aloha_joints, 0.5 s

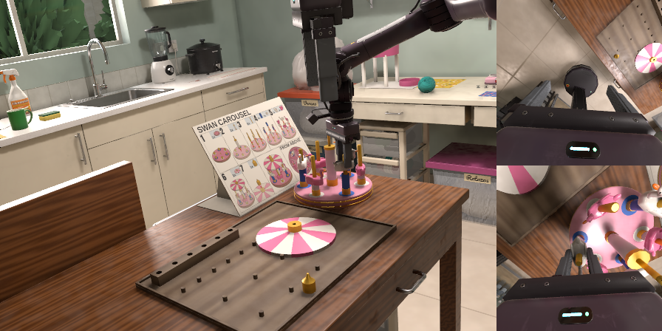R joints 79 72 -102 69 -67 4 58, 444 -549 127, 0 0 -100, 50 -87 0, 27. L joints 149 30 -126 106 -77 46 167, 444 159 478, 0 0 -100, 21 -98 0, 110. Torso joints 806. Base. Camera 399 797 586, 23 -92 -31, -97 -20 -13
[2.604, 0.530, -2.200, 1.851, -1.342, 0.811, 2.911, 1.00, 1.371, 1.258, -1.777, 1.207, -1.174, 0.075, 1.017, 0.25, 0.806, 0.000, 0.000, 0.000]

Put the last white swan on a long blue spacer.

[2.603, 0.528, -2.199, 1.850, -1.342, 0.811, 2.911, 1.00, 1.332, 1.236, -1.780, 1.178, -1.133, 0.084, 1.017, 0.00, 0.806, 0.000, 0.000, 0.000]
